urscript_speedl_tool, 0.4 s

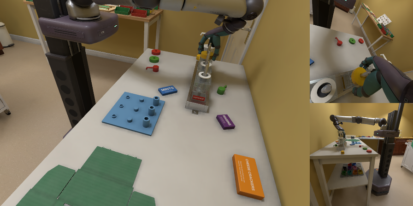R 261 291 733, 0 100 0, -49 0 87, 67, tips 15 6 124, 24 87 125, 6 88 125, -10 40 66, -22 39 60. Base. Camera 1289, 4 63 78, 100 -7 0

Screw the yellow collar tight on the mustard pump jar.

speedl(in_tool([0.001, 0.000, -0.001, -0.01, -0.01, -0.01]), a=5)
rq_move(96)
set_thumb([0.000, 0.014, 0.000])
set_index([0.000, -0.013, 0.000])
set_middle([0.000, -0.012, 0.000])
set_ring([0.000, 0.000, 0.000])
set_little([0.000, 0.000, 0.000])
set_base([0.000, 0.000, 0.000])
